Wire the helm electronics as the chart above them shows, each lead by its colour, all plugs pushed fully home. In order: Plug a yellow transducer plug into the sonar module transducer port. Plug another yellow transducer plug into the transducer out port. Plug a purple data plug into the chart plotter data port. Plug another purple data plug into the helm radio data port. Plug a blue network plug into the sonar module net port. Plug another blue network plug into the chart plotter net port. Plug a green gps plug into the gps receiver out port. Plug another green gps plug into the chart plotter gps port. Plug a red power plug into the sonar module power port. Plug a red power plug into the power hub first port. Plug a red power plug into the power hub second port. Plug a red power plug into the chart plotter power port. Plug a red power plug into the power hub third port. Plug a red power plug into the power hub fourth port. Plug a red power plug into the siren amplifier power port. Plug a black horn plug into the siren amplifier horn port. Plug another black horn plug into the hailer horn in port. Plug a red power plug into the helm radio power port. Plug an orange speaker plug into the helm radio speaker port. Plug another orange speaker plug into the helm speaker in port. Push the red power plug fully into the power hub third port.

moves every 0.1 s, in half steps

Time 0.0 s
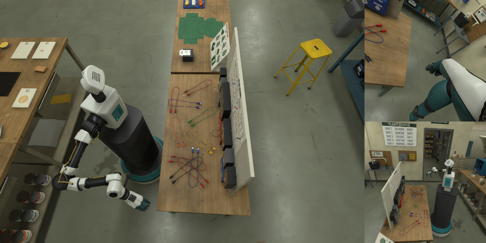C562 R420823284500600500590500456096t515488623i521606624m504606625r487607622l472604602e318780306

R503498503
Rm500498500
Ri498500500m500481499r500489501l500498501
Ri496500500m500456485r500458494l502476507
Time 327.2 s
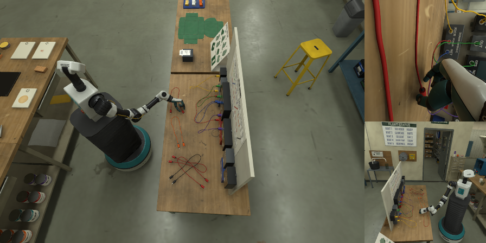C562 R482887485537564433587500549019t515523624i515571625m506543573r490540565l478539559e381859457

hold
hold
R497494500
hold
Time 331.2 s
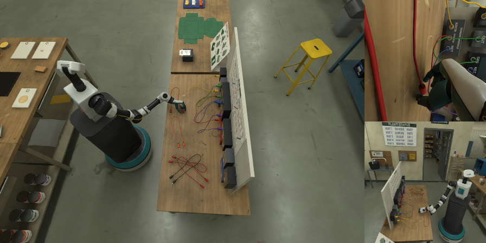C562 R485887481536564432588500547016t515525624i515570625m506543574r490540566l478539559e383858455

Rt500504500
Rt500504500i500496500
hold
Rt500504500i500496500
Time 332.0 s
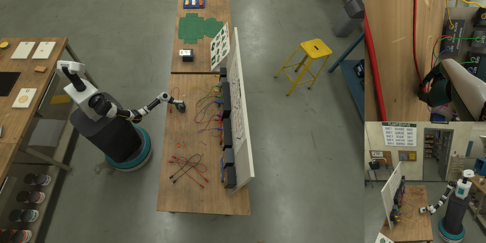C562 R485887481536564432588500547005t515532624i515562625m506543574r490540566l478539559e383858455

Rt500501500i500499500
Rt502514495i503486495m500500498r500500499l501501499
Rt504527489i505474488m500500497r500500497l501500497
Rt504534483i506467482m500500497
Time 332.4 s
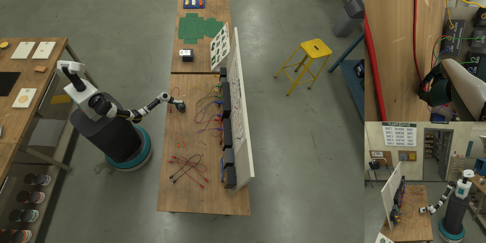C562 R485887481536564432588500547002t515534624i516560625m506543572r490540564l479539558e383858455

Ri506468483m500500497r500500497l501500497
Rt504533484m500500497r500500497l501500497
Ri506467483m500500497
Rm500500497r500500497l500500498
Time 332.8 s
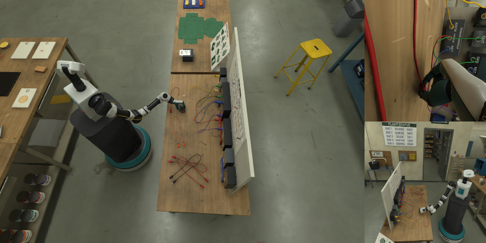C562 R485887481536564432588500547001t515535624i516560625m507544568r490540560l479539554e383858455

hold
Rm500500497r500501497l500501498
R497486500
R497470500t505532484m500500497l500501498
R500448500500498500500
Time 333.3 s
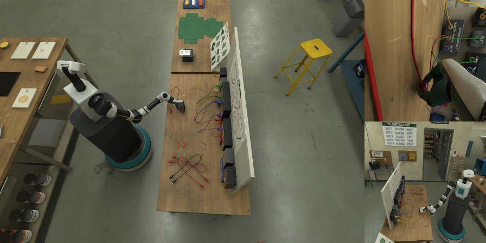C562 R485885481536564433588500547001t515535624i516560625m507544565r491541558l479540552e383858455

R506430501497496500500m500501498r499501499l500501499
R513406500496492498500
R519386498495488497500
R523370497493486495500r500501499
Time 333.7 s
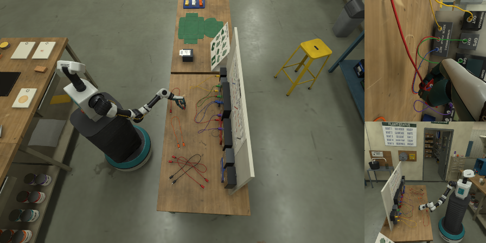C562 R488868481541562433585500552002t515535624i516560625m507545563r490541557l479541551e387856455

R524366498493484495500
R522366498495482497500
R519366498493480495500
R517364496493480495500
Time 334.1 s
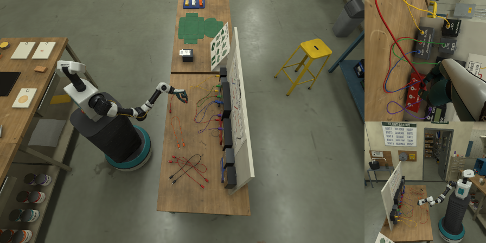C562 R492845481549559436579500561002t515535624i516560625m507545563r490542556l479541551e395850456

R514366499493480495500
R512366498493480495500
R507364499495480494500
R505362496495478494500
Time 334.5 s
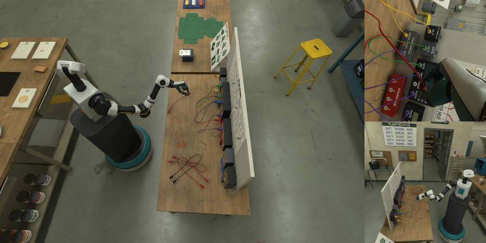C562 R496819481560554441570501571002t515535624i516560625m507545563r490542556l479541551e405841459

R502364496495478494500
R500364497495478491500
R499366498495476491500
R496364498495476491500
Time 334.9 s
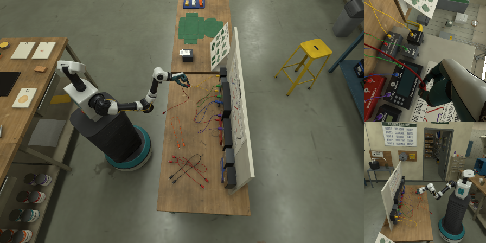C562 R498789481572548450556500583002t515535624i516560625m507545563r490542556l479541551e413827463

R497364497495474491500
R496368498495474491500
R497376497495476491500
R496386495498478491500
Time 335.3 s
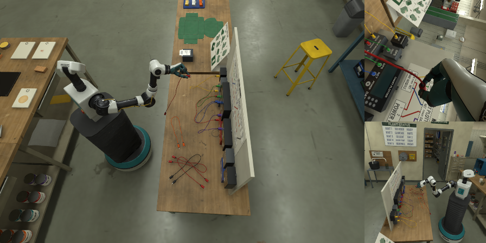C562 R498763480583542462541500591002t515535624i516560625m507545563r490542556l479541551e420810466

R497394497498478491500
R496398498498478491500t506532484r500501499l500501500
R496400498497478490500
R495400497497480490500
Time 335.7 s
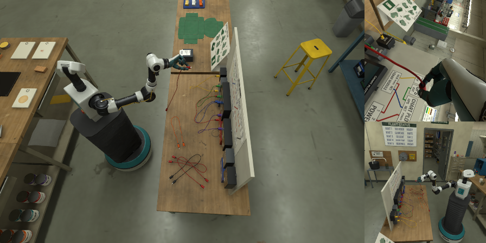C562 R499743480590536475527500596002t516535624i516560625m507545563r490543556l478542551e423794467

R496402495497478490500
R495400497500478490500
R496404495498478488500
R495416497500482490500
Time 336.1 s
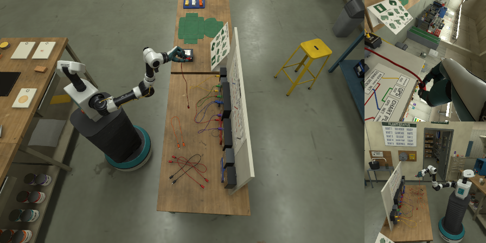C562 R499726480594531486515500599002t516535624i516560625m507545563r490543556l478542551e423778466

R496436498501484492500
R496460501501490494500
hold
R496494501
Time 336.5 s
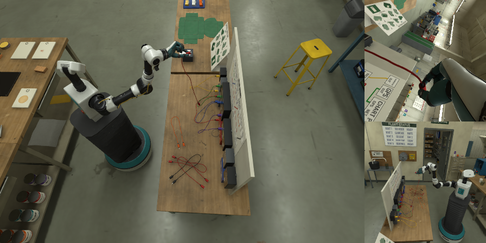C562 R499715480596526495506500600002t516535624i516560625m507545563r490543556l478542551e422770465

hold
hold
hold
hold
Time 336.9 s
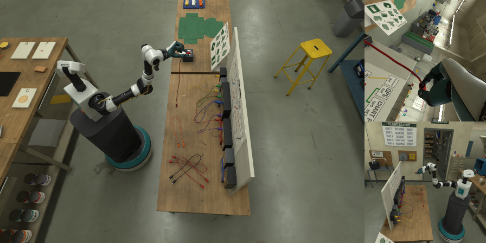C562 R499715480596526495506500600002t516535624i516560625m507545563r490543556l478542551e422770465

R494496499
hold
R494496499
hold
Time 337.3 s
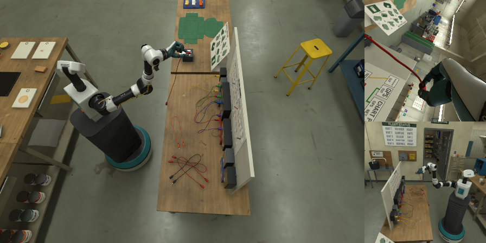C562 R499715480596526495506500600002t516535624i516560625m507545563r490543556l478542551e422770465

hold
hold
hold
hold
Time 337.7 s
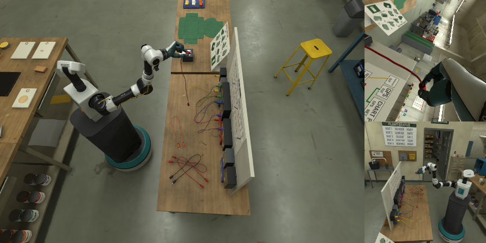C562 R499715480596526495506500600002t516535624i516560625m507545563r490543556l478542551e422770465

hold
hold
hold
hold
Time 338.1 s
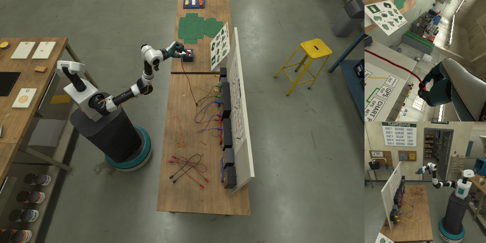C562 R499715480596526495506500600002t516535624i516560625m507545563r490543556l478542551e422770465

hold
hold
hold
hold
